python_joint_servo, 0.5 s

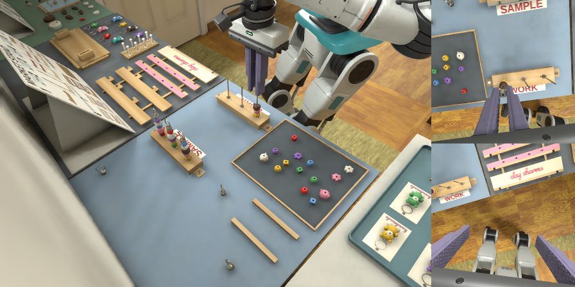R joints 105 0 -78 88 104 -102 90, 367 68 262, 0 0 -100, 0 -100 0, 128. L joints 58 62 -48 109 80 -107 64, 424 344 120, -1 1 -100, 41 -91 -1, 14. Torso joints 347. Base. Camera 650 843 565, -13 -63 -77, -95 30 -8
right.servo_j([1.826, 0.008, -1.366, 1.534, 1.822, -1.780, 1.579])
right.gripper.move(0.128)
left.servo_j([1.005, 1.088, -0.837, 1.895, 1.389, -1.867, 1.109])
left.gripper.move(0.014)
torso.move(0.347)
base.move(0.000, 0.000, 0.000)

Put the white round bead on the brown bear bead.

right.servo_j([1.825, 0.009, -1.366, 1.534, 1.822, -1.780, 1.579])
left.servo_j([0.966, 1.107, -0.840, 1.922, 1.377, -1.824, 1.115])
left.gripper.move(0.009)
